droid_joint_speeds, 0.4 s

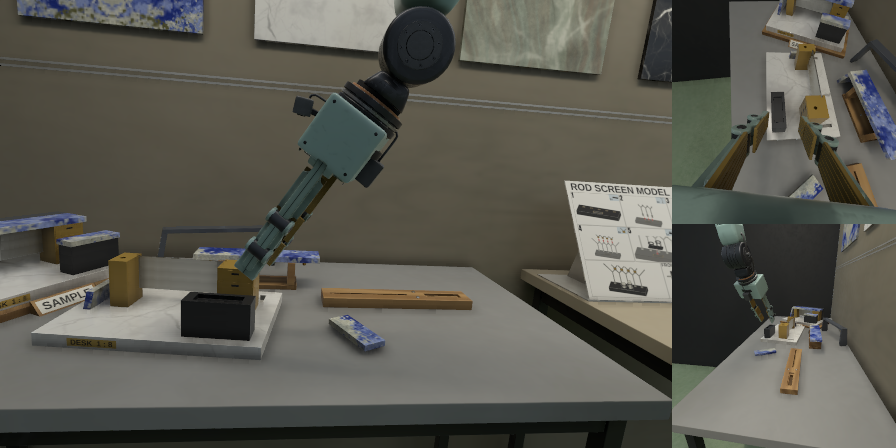R joints 42 44 126 -35 -25 11, 660 -460 997, 53 -16 -83, -29 -96 0, 60. Torso joints 266. Camera 627 94 1151, -12 -97 -19, -99 11 7

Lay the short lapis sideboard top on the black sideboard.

[-0.04, 0.00, 0.29, 1.04, -0.25, -0.37, 0.66, 0.000]
